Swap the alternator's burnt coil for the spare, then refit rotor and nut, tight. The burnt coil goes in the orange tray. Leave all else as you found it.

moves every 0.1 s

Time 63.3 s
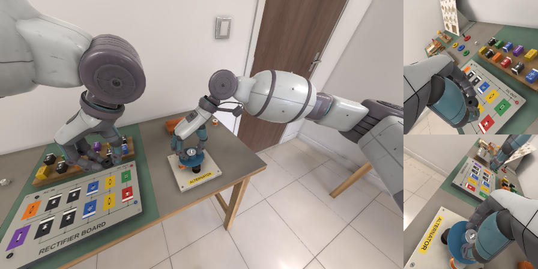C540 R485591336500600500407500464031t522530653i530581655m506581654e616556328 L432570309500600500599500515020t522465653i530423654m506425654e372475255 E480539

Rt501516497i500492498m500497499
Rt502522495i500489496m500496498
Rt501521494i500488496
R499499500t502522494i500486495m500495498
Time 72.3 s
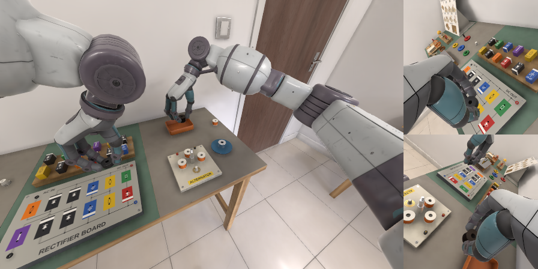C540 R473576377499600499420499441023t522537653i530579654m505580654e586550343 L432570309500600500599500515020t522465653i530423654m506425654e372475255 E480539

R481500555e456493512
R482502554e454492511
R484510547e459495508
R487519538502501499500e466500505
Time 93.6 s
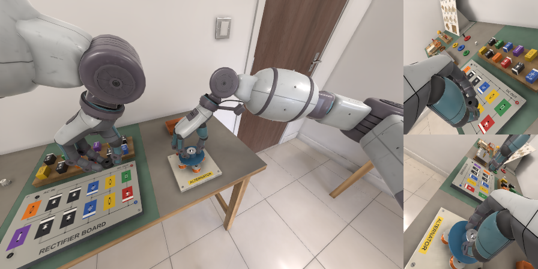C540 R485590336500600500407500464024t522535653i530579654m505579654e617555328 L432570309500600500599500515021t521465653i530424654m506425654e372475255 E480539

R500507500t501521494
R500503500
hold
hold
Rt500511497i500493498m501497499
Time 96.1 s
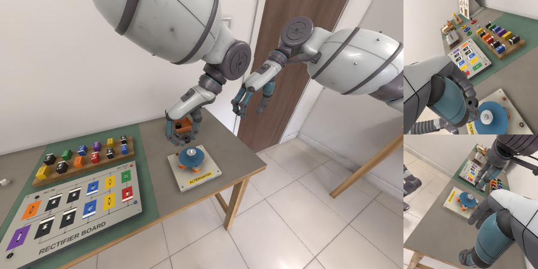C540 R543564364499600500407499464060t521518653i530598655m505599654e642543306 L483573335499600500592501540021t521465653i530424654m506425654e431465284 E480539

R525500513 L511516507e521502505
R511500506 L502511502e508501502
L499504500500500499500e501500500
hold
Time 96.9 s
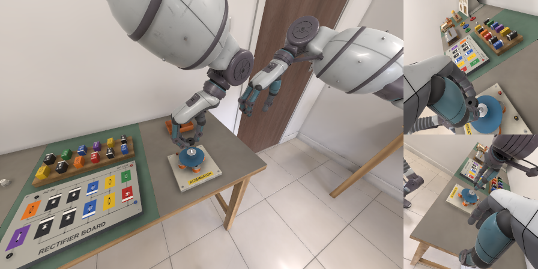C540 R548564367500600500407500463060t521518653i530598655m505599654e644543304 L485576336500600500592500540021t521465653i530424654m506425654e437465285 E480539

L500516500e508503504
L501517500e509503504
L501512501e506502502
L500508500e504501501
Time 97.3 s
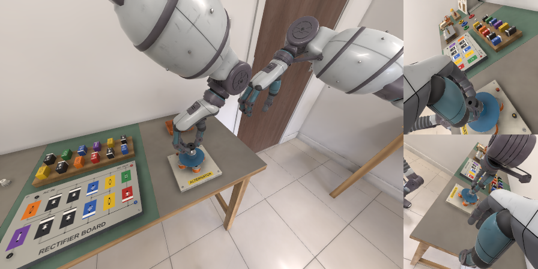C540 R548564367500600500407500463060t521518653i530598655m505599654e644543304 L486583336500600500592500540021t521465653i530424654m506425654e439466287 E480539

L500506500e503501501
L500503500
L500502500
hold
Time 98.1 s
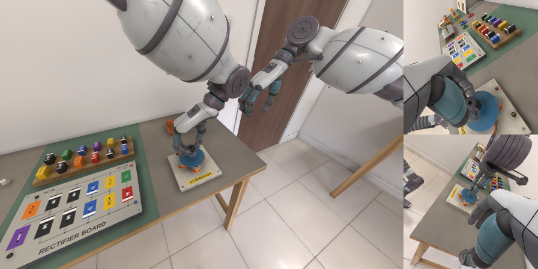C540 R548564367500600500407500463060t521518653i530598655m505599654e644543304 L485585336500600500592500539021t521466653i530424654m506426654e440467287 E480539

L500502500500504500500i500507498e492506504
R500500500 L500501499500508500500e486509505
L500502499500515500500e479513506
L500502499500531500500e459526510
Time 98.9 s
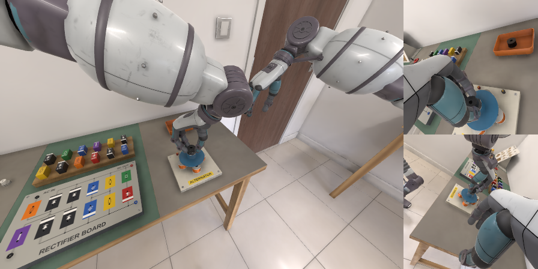C540 R548564367500600500407500463060t521518653i530598655m505599654e644543304 L486585336500600499588500452020t523465653i530423654m506426654e412486292 E480539

L500502497501557500500e437537488
L500502497500557500500
L499502497500556499500e440521472
L499501497500556499500e442515466
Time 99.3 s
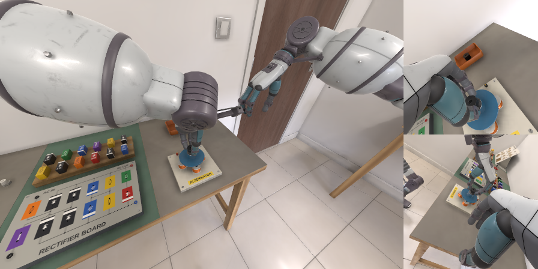C540 R548564367500600500407500463060t521518653i530598655m505599654e644543304 L486585336499600500528500404020t523464653i530422654m506425654e388496285 E480539

L499501497500554499500t498490497i499510497m500503498
L498501497500551499500e452518467
L498501498500547498500
L498501498500543498500e472513477
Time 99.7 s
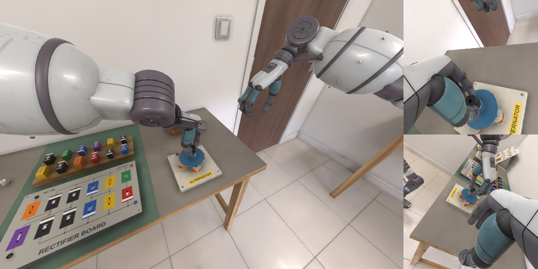C540 R548564367500600500407500463060t521518653i530598655m505599654e644543304 L486585336499600500460500408020t522463653i530421654m505424654e371502274 E480539

L498501498500538499500
L498501499500534499500
L498501499499532499500
L498501499499532499500
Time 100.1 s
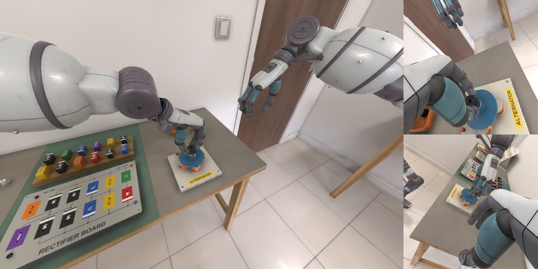C540 R548564367500600500407500463060t521518653i530598655m505599654e644543304 L486585336499600501422500437020t521463653i530421654m505423654e364507269 E480539

L498501499499532499500e490540504
L498501499499532500500
L498501500499534500500
L498501500500537500500
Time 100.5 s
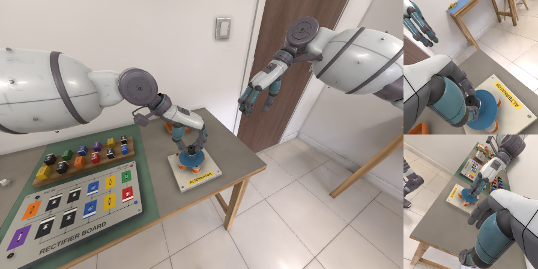C540 R548564367500600500407500463060t521518653i530598655m505599654e644543304 L486585336500600501402500478020t521463653i530421654m505423654e363522273 E480539

L498501500499540500500
L498501500499545501500e523529527
L499501500499551501500e534522534
L499501500499555501500t501492498m501506498e540516536
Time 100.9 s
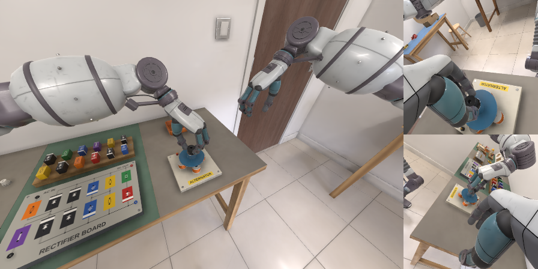C540 R548564367500600500407500463060t521518653i530598655m505599654e644543304 L486584336501600501409500542020t520463653i530422654m505423654e371534283 E480539

L499501500499557501500e546510537
L499501500499557501500e550498536
L500501500500556502500e548491531
L500500500500556502500e548480527
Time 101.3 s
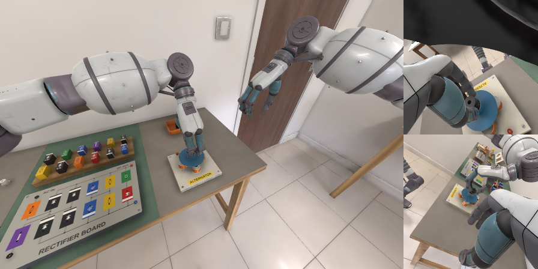C540 R548564367500600500407500463060t521518653i530598655m505599654e644543304 L485584336502600501466500594020t520465653i530423654m505425654e389535296 E480539

L500500501500556502500e546456520
L500499501500543502500e536452512
L500499500500522502500
hold
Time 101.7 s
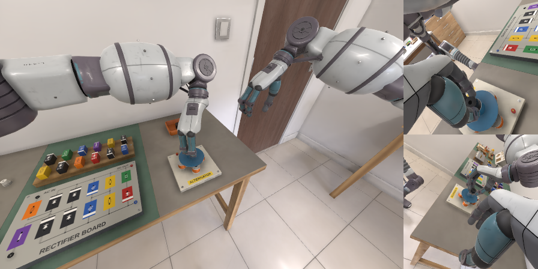C540 R548564367500600500407500464060t521518653i530598655m505599654e643543304 L485585336501600500515500599020t521466653i530424654m506426654e402523301 E480539

hold
Li500507498m500502499
L499500500501499501500t501495499i500504499m500501500
Lt501500500i499500500m500501500e499497499
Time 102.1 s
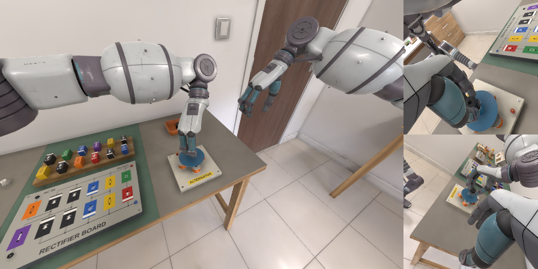C540 R548564367500600500407500463060t521518653i530598655m505599654e644543304 L485585336500600500514500599021t521466653i530423654m505425654e403522301 E480539

L499500500500498500500t500501500i500499500m501500500
Lm500499500
L499500500500494500500t501501500i500499500
L500500500500487500500t501501500i500498500m500498500e492498496
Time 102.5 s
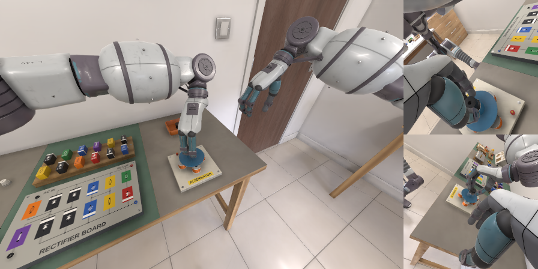C540 R548564367500600500407500463060t521518653i530598655m505599654e644543304 L485585336499600500508500600025t521468653i530422654m505423654e402522301 E480539

L500500499500471500500t501505500i500495500m500494499
L499501499500455500500i500494500m500490499e467499483
L499501500500445499500t500502500m500493500e456498475
Re500498500 L499500500501443498500t500499500e453494470
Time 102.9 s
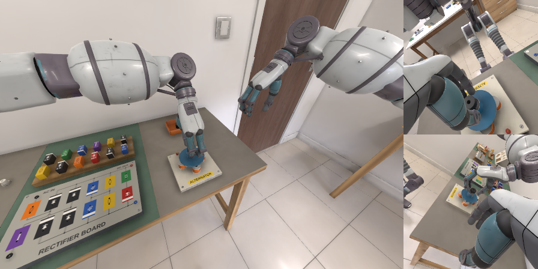C540 R548564367500600500407500463060t521518653i530598655m505599654e644543304 L485585336498600500448499586036t521471653i530416654m505414654e392521295 E480539

L500499499501443498500t500498500e452491466
L500499499500443498500i500499500e454485462
L500499500500443498500
L500499500501444498500e468467461
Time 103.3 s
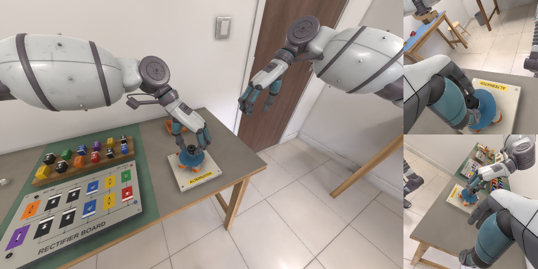C540 R548564366500600500407500463060t521518653i530598655m505599654e644543304 L486585336498600499403498523035t522470653i530415654m506414654e375514282 E480539

L501498500501450498500e481454465
L501498499501457498500
L501499499501463498500e509440476
L501499500502470499500
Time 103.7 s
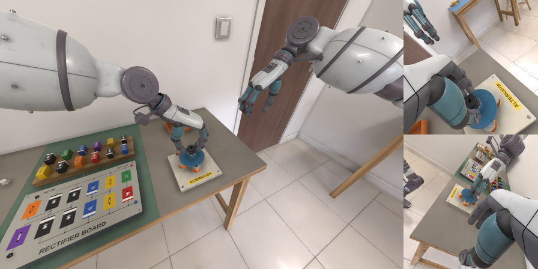C540 R548564367500600500407500463060t521518653i530598655m505599654e644543304 L486585336500600499406499465035t522470653i530415654m506414654e372494270 E480539

L501499500502477499500
L501499499501481500500e525455490
L500499500500482500500e528458491
L500499500500482500500e532459492
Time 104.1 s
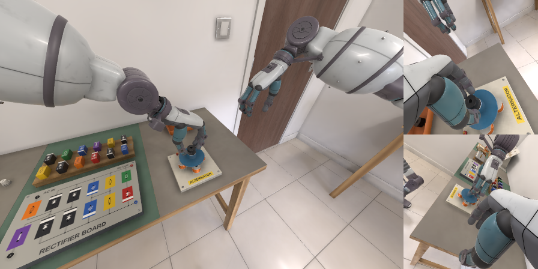C540 R548564367500600500407500463060t521518653i530598655m505599654e644543304 L486585336500600500420500440035t522470653i530415654m506414654e382474266 E480539

L500500499500482500500e529466493
L500500499500482500500e518480495
L500500499500481500500e504496499
L500500500500480500500e491511503
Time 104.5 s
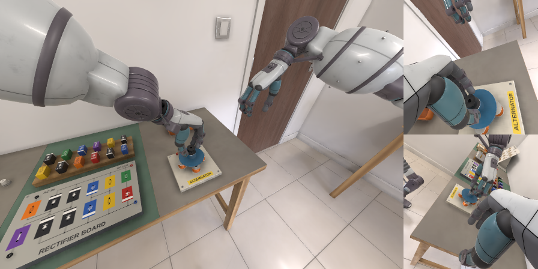C540 R548564367500600500407500463060t521518653i530598655m505599654e644543304 L486585335500600500438499421035t522470653i530415654m506414654e389466264 E480539

L500500501500480500500e485520507
L500501501500481500500e484524509
L501501501501478500500e485528513
L501501500501469500500e494527518
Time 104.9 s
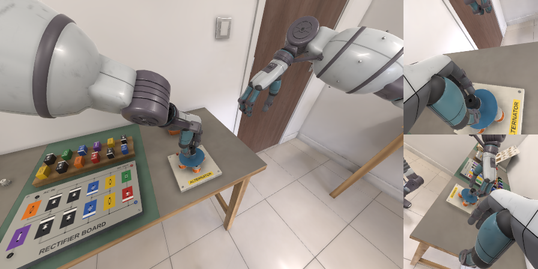C540 R548564367500600500407500463060t521518653i530598655m505599654e644543304 L486585336500600500465500406035t522470653i530415654m506414654e383475267 E480539

L500500500500460500500
L501500500499452501500e536494525
L502500501500447501500e553485528
L502501501500445501500e547505535
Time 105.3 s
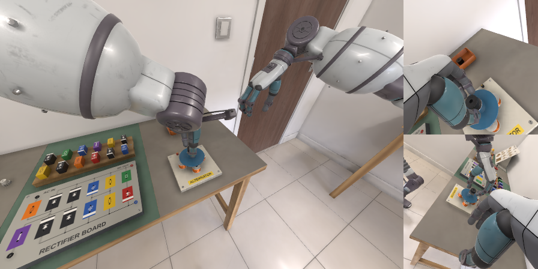C540 R548564367500600500407500463060t521518653i530598655m505599654e644543304 L486585336501600501532500405035t522470653i530415654m506414654e394476277 E480539

L500502500500445501500e540519537
L498503500499445501500
L499502501499445502500e547506527
L501501500498444501500
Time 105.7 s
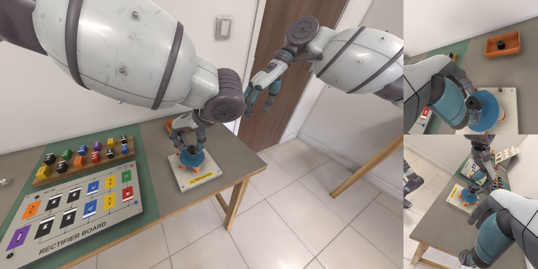C540 R548564367500600500407500463060t521518653i530598655m505599654e644543304 L485585336501600501589500455035t521470653i530415654m506414654e409482289 E480539

L501501499498444501500e538508519
L500501499498451501500
L500501500498463501500e522502508
L500501499499473501500e532477496
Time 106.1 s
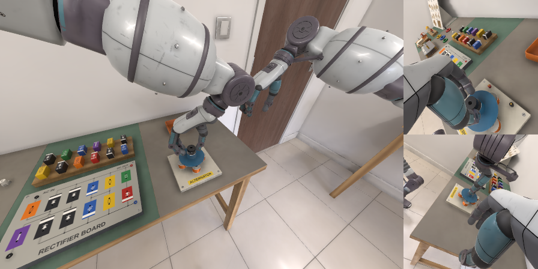C540 R548564366500600500407500463060t521518653i530598655m505599654e644543304 L485585336500600500599500515035t521470653i530415654m506414654e421484294 E480539

L500500499499476500500e551452483
L501497499500477500500e563445476
L501497501500485500500e544466483
L500499502500494500500
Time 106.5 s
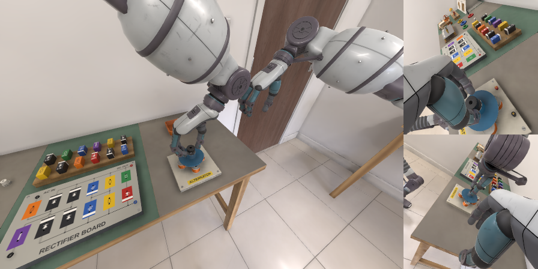C540 R548564367500600500407500464060t521518653i530598655m505599654e643543304 L485585336499600501592500540035t521470653i530415654m506414654e440468288 E480539

L498501501
hold
hold
hold
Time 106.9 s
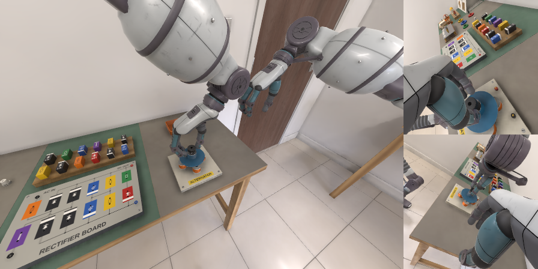C540 R548564367500600500407500463060t521518653i530598655m505599654e644543304 L485585336500600500592500540035t521470653i530415654m506414654e441467287 E480539

hold
L501500500
L501500500
hold
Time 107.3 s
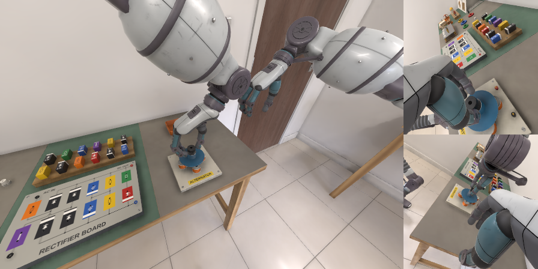C540 R548564367500600500407500463060t521518653i530598655m505599654e644543304 L486585336500600500592500540035t521470653i530415654m506414654e441467287 E480539

hold
Lt500499500
L500500500500501500500t500496500i500503500m500504500
Lt500495500
L500500500500501500500i500503500m500504500e496502501
L500500500500502500500t500501500i500503500m500504500e494504502
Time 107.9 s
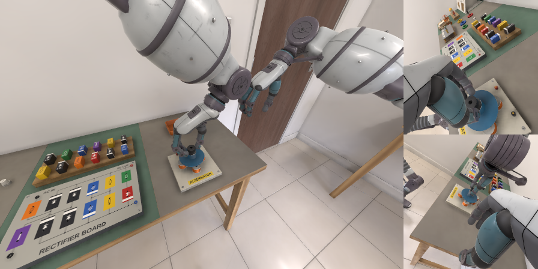C540 R548564367500600500407500463060t521518653i530598655m505599654e644543304 L486585336500600500592500539028t522467653i530417654m506418654e441467287 E480539

L499500500500503500500i500503501m500504501e493504502
Li500503501e494504502
L500500499500506500500t500498500i500499500m500499500e490506503
L501501499499524500500t500493499i500503499m500501499e469520509
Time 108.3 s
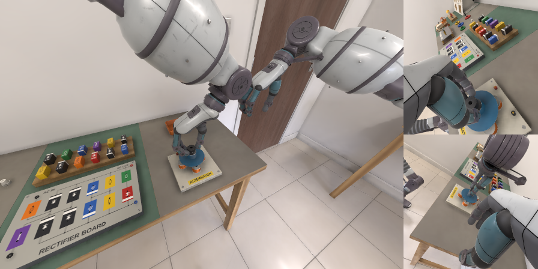C540 R548564367500600500407500463060t521518653i530598655m505599654e644543304 L486585336500600500594500534027t521468653i530420655m506421655e437469288 E480539

L501502499499544500500t501488498i500506498m500503499e445536513
L500502499500554500500t501484496i500509497m500505498e434545512
L500501500501557500500t500487497e436540504
L500501500501557500500i500509497e437538497
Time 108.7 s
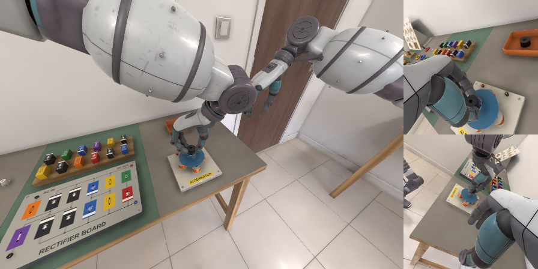C540 R548564367500600500407500463060t521518653i530598655m505599654e644543304 L486585336500600499595500467021t522464653i530421654m506425653e415484292 E480539

L501500499501557500500t501487497i500509498
L500500499500557499500
L501500499500558499500
L500500499500558499500e440515468
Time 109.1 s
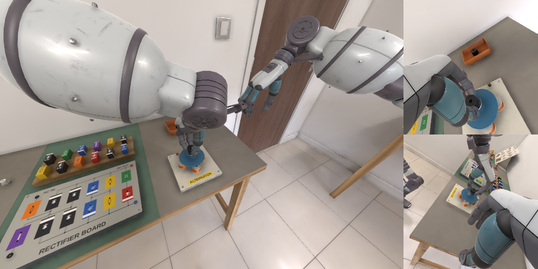C540 R548564367500600500407500463060t521518653i530598655m505599654e644543304 L486585336499600499543500410021t521463653i530420655m505424653e392492286 E480539

L500500499501557499500e445515466
L501500498501552498500
L501500498500548498500e460517472
L500500499500543498500
